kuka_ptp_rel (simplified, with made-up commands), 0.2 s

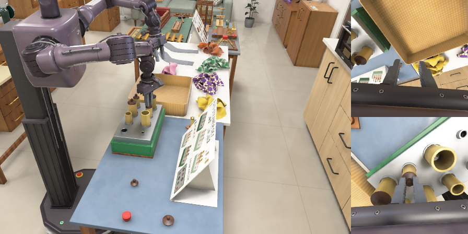R joints 102 6 -112 94 -68 10 36, 435 24 189, 0 0 -100, -63 -78 0, 14. L joints 122 70 -116 110 -75 11 90, 483 308 306, 20 -17 -96, 66 76 0, 36. Torso joints 798. Base. Camera 537 -1143 937, 2 81 -58, 100 -1 3

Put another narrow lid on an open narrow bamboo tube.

R: GRIP(24.2)
